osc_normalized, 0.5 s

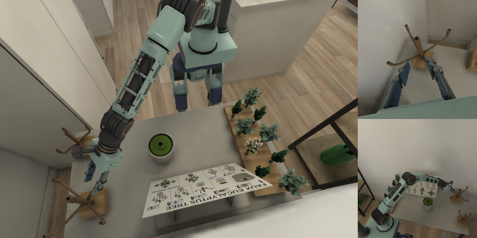R 584 -557 227, 34 -58 -74, -86 -51 -1, 47. Base. Camera 756 -263 843, -51 8 -86, 21 98 -3

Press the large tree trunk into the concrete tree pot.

[-0.014, -0.083, -0.027, -0.023, -0.022, -0.010, 0.31, 0.000, 0.000, 0.000]
